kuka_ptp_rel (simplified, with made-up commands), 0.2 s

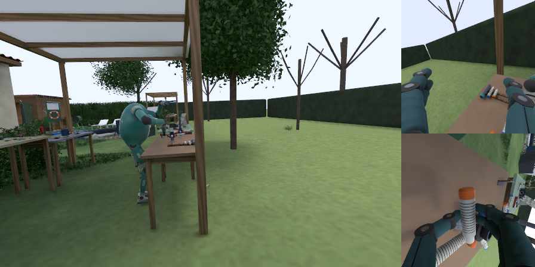R joints 24 73 -37 129 95 -46 -47, 308 -139 875, 6 73 -68, 1 68 73, 20, tips 0 -19 144, 12 18 146, -12 18 146. L joints 60 54 -19 131 -118 46 -76, 448 19 1263, 54 -84 -7, -82 -51 -25, 126, tips 0 75 145, 12 -74 147, -12 -74 147. Torso joints 481. Base. Camera 113 -2589 1172, 26 96 -13, 96 -27 -4

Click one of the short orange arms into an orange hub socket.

R: PTP_REL {A1 4.31, A2 -5.26, A3 -3.70, A4 -4.57, A5 3.85, A6 -8.14, A7 -9.46}
R: GRIP(4.7)
